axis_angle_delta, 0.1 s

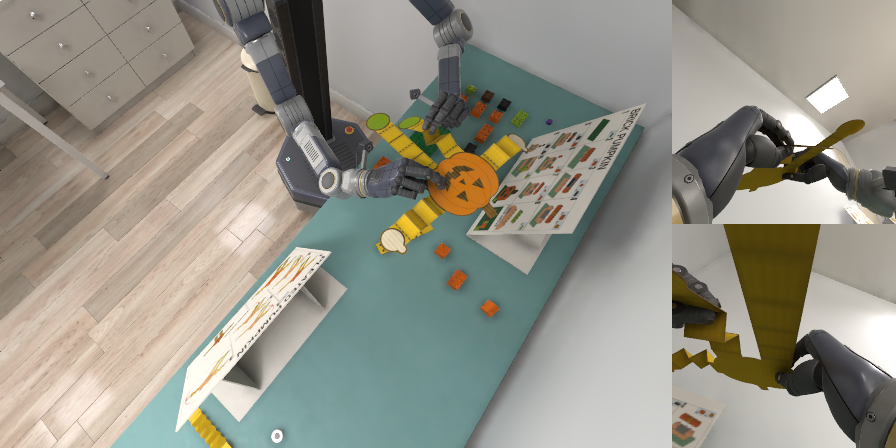R 714 -52 335, 72 69 -6, 10 -2 100, 0, tips 15 40 124, 24 49 125, 9 51 124, -9 40 60, -20 38 54. L 593 8 333, 49 -86 11, -5 -16 -99, 0, tips 16 -45 124, 23 -53 125, 6 -51 125, -9 -41 58, -21 -40 52. Base. Camera 910 -362 920, -35 14 -93, 47 88 -4

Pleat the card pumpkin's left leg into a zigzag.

right position: 0.0 0.0 0.0; rotation: -0.92 -0.06 0.37 0.1; thumb: 0.4 3.0 -1.5; index: -0.6 -1.7 -0.9; middle: -0.3 -1.1 -0.7; ring: 0.0 0.0 0.0; little: 0.1 0.0 0.0
left position: 0.9 0.2 0.6; rotation: -0.18 0.97 -0.13 7.5; thumb: 0.0 -2.1 -0.9; index: -0.3 1.2 -0.5; middle: -0.1 0.9 -0.5; ring: -0.1 -0.1 -0.1; little: 0.0 0.0 0.0
base: 0.0 0.0 0.0
